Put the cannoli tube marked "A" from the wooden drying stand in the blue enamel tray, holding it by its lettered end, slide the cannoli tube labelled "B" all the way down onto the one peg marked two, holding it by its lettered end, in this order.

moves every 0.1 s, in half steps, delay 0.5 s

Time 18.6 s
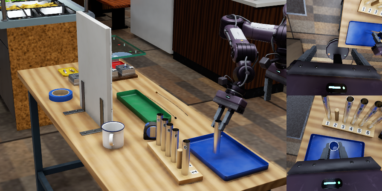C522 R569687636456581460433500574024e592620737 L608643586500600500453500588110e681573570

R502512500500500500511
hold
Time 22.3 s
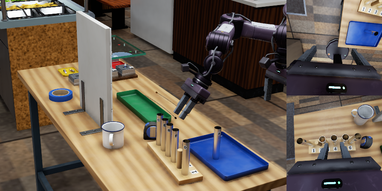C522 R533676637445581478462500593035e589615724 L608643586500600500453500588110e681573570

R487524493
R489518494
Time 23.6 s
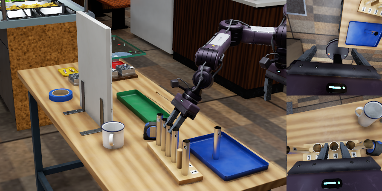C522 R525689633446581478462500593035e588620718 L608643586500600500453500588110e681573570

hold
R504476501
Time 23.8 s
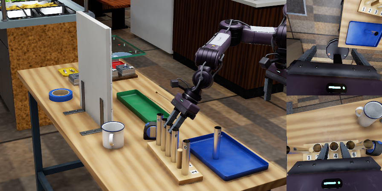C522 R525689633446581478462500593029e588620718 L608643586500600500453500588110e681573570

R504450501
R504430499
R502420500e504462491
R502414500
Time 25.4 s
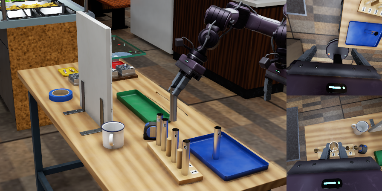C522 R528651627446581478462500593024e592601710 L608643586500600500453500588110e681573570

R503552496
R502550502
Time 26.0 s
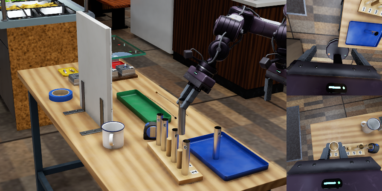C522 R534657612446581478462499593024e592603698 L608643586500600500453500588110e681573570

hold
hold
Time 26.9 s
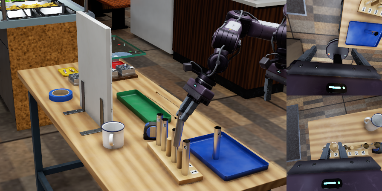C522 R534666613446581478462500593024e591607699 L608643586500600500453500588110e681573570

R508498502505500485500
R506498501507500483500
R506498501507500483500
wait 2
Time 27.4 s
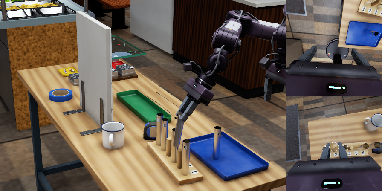C522 R534666613446581478462500593024e591607699 L608643586500600500453500588110e681573570

hold
hold
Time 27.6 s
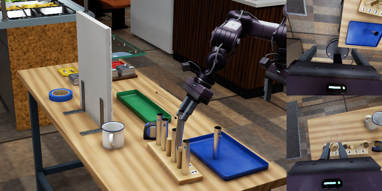C522 R534667613451584480462500593024e591607697 L608643586500600500453500588110e681573570

hold
R502508502
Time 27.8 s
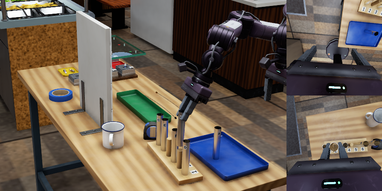C522 R534667613456588482462500593024e592606693 L608643586500600500453500588110e681573570

R502518502500500498500
R502522502
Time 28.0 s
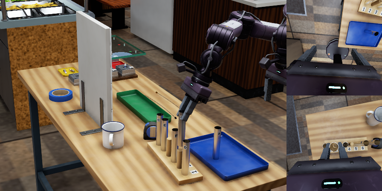C522 R535667612457589482462500593024e592606693 L608643586500600500453500588110e681573570

R502522502500500500500
R502524502
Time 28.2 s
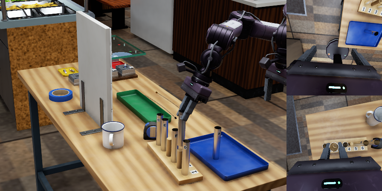C522 R534666613457589482462500593024e592606693 L608643586500600500453500588110e681573570

R504530503
R504544503
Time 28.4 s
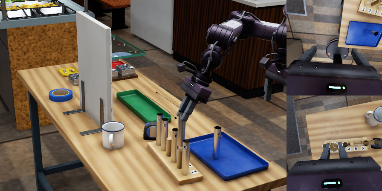C522 R534667613457589482462500593024e592607693 L608643586500600500453500588110e681573570

R502552500
R502552500
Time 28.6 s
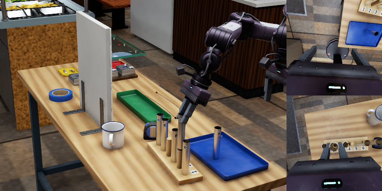C522 R534670613458589483462500593024e592608693 L608643586500600500453500588110e681573570

R502544502
R504532503
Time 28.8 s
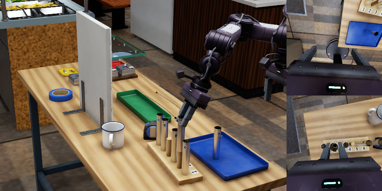C522 R534673613458589483462500593024e592609693 L608643586500600500453500588110e681573570

R504520501
Re502502490
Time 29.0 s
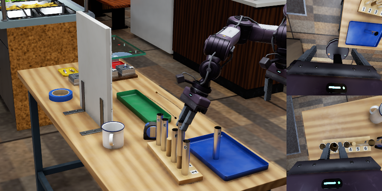C522 R534678613458589483462500593024e591612693 L608643586500600500453500588110e681573570

R502500502
hold
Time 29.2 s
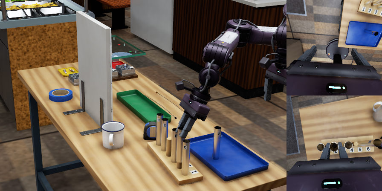C522 R534684613458589483462500593024e591615693 L608643586500600500453500588110e681573570

hold
R502500500500500500511
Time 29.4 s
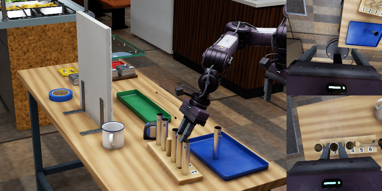C522 R534688613458589483462500593024e590617694 L608643586500600500453500588110e681573570

hold
hold
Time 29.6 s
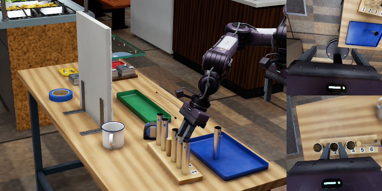C522 R534689613458589483462500593024e590617693 L608643586500600500453500588110e682573570

hold
R504496503
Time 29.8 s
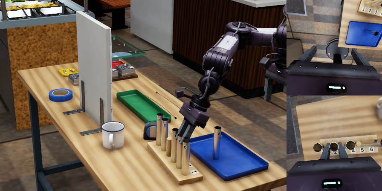C522 R534689613458589483462500593024e590617693 L608643586500600500453500588110e681573570

R511478506
R520458510
R532436512
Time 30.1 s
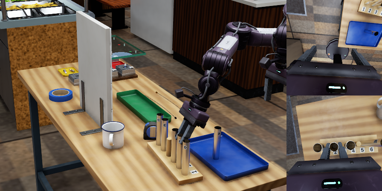C522 R534689613458589483462500593028e590617693 L608643586500600500453500588110e681573570

R540422516
R542416516e507454518
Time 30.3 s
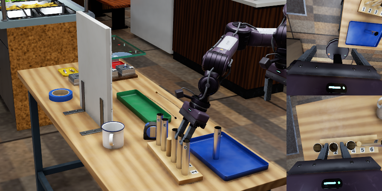C522 R534689613458589483462500593035e590617693 L608643586500600500453500588110e681573570

R539420518e512440513
R534434515e515444507
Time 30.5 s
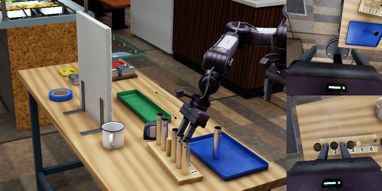C522 R535687613458589483462500593035e590616694 L608644586500600500453500588110e681573570

R524454511e514458503
R513476507e509478498
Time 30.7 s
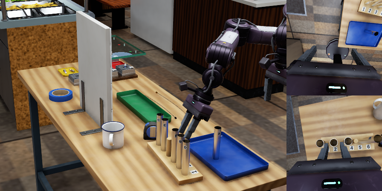C522 R538681615458589482462500593035e590613697 L608643586500600500453500588110e682573570

hold
hold
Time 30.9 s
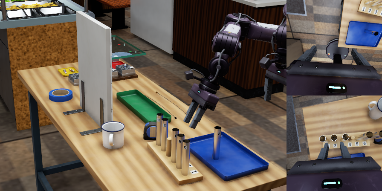C522 R542672616457589482462500593035e591608700 L608643586500600500453500588110e682573570

hold
hold
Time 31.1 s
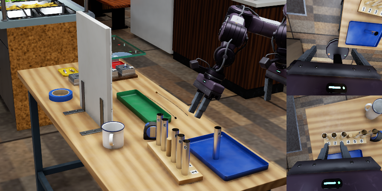C522 R546664618457589482462500592035e592601701 L608643586500600500453500588110e681573570

hold
hold
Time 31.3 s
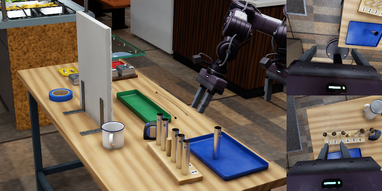C522 R548661618458589482462500593035e593598702 L608643586500600500453500588110e681573570

hold
hold
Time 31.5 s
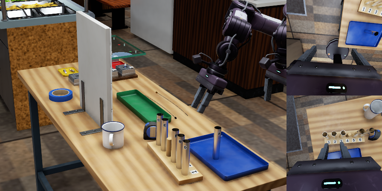C522 R547661618458589483462500593035e593598702 L608643586500600500453500588110e681573570

hold
hold
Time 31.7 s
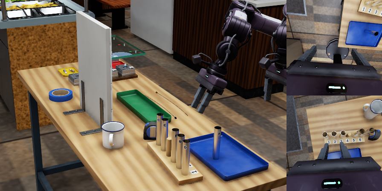C522 R547661618458589483462500593035e593598702 L608643586500600500453500588110e681573570

hold
hold
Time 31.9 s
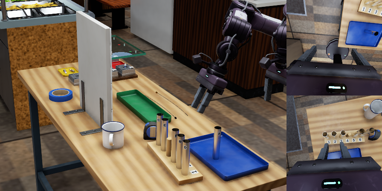C522 R548661618458589483462500593035e593598702 L608643586500600500453500588110e681573570

hold
hold
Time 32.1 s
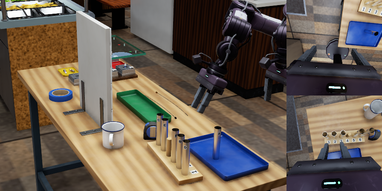C522 R548661618458589483462500593035e593598702 L608643586500600500453500588110e681573570

hold
hold
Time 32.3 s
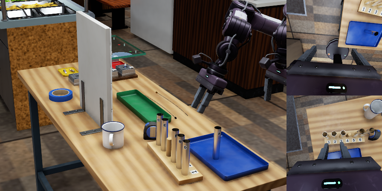C522 R548661618458589483462500593035e593598702 L608643586500600500453500588110e681573570

hold
hold
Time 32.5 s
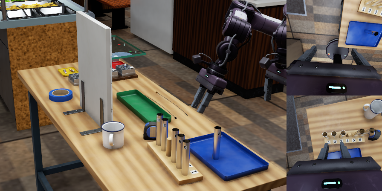C522 R548661618458589483462500593035e593598702 L608643586500600500453500588110e681573570

done
